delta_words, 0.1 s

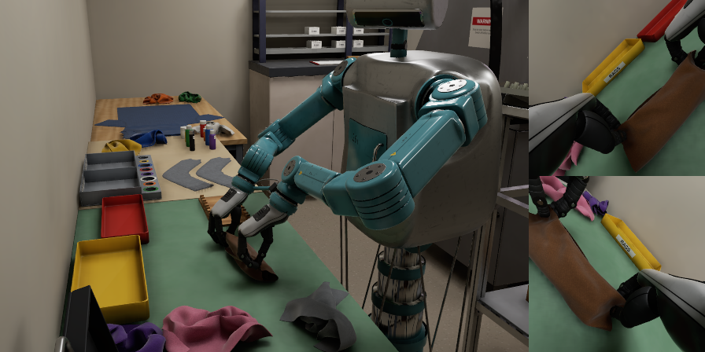R -100 574 1238, 0 100 0, -84 0 -54, 0, tips 13 47 121, 24 55 125, 4 56 126. L -19 540 1052, 3 100 1, 96 -3 29, 0, tips 16 -44 122, 17 -58 125, 4 -52 123. Base. Camera 589, 0 31 95, 100 0 0

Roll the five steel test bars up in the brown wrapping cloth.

R down 1 away 1 tipaway 0t505523488i496480490m501488494 L right 0t502476488i503521490m500505497 B500500500
